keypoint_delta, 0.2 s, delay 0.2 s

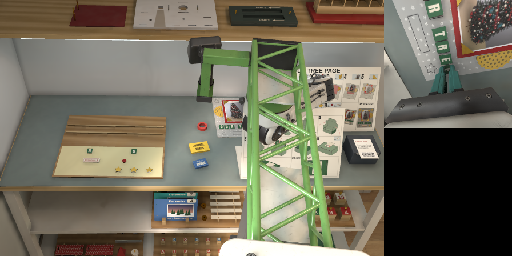R 354 1406 1499, 0 100 -1, -6 1 100, 12. Base. Camera 2225, 2 69 72, 100 -3 0

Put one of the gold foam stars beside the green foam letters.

R444467487493500470507501532 B500500500
